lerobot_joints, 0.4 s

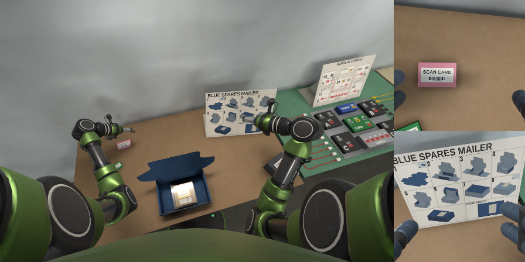R joints 22 -5 139 55 -102 79, 496 -255 1202, 71 0 -71, 1 -100 1, 85, tips 0 -52 146, 12 50 147, -12 50 146. L joints 35 8 93 45 -96 70, 534 422 981, 35 8 -93, 26 -97 1, 111, tips 0 64 145, 12 -63 146, -12 -63 147. Torso joints 781. Base. Head 0 60. Camera 99 1 1770, 50 0 -87, 0 -100 0
{"right_j1.pos": 22.2, "right_j2.pos": -4.6, "right_j3.pos": 139.3, "right_j4.pos": 54.7, "right_j5.pos": -101.7, "right_j6.pos": 78.7, "right_grip.pos": 68, "right_thumb_x.pos": 0.0, "right_thumb_y.pos": -52.0, "right_thumb_z.pos": 145.7, "right_index_x.pos": 11.5, "right_index_y.pos": 50.4, "right_index_z.pos": 147.0, "right_middle_x.pos": -11.5, "right_middle_y.pos": 50.5, "right_middle_z.pos": 146.5, "left_j1.pos": 35.2, "left_j2.pos": 8.4, "left_j3.pos": 93.2, "left_j4.pos": 45.4, "left_j5.pos": -96.1, "left_j6.pos": 69.7, "left_grip.pos": 88, "left_thumb_x.pos": 0.0, "left_thumb_y.pos": 64.4, "left_thumb_z.pos": 145.2, "left_index_x.pos": 11.5, "left_index_y.pos": -63.4, "left_index_z.pos": 146.5, "left_middle_x.pos": -11.5, "left_middle_y.pos": -63.5, "left_middle_z.pos": 146.5, "t1.pos": 781.4, "forward.pos": 0.0, "left.pos": 0.0, "turn_left.pos": 0.0, "pan.pos": -0.1, "tilt.pos": 60.1}

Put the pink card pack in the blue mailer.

{"right_j1.pos": 22.3, "right_j2.pos": -4.6, "right_j3.pos": 139.4, "right_j4.pos": 54.7, "right_j5.pos": -101.8, "right_j6.pos": 78.7, "right_grip.pos": 68, "right_thumb_x.pos": 0.0, "right_thumb_y.pos": -52.3, "right_thumb_z.pos": 145.7, "right_index_x.pos": 11.5, "right_index_y.pos": 50.7, "right_index_z.pos": 147.0, "right_middle_x.pos": -11.5, "right_middle_y.pos": 50.8, "right_middle_z.pos": 146.4, "left_j1.pos": 37.0, "left_j2.pos": 16.3, "left_j3.pos": 73.5, "left_j4.pos": 41.2, "left_j5.pos": -90.1, "left_j6.pos": 68.0, "left_grip.pos": 88, "left_thumb_x.pos": 0.0, "left_thumb_y.pos": 64.8, "left_thumb_z.pos": 145.1, "left_index_x.pos": 11.5, "left_index_y.pos": -63.5, "left_index_z.pos": 146.3, "left_middle_x.pos": -11.5, "left_middle_y.pos": -63.5, "left_middle_z.pos": 146.3, "t1.pos": 781.4, "forward.pos": 0.0, "left.pos": 0.0, "turn_left.pos": 0.0, "pan.pos": -0.1, "tilt.pos": 60.1}
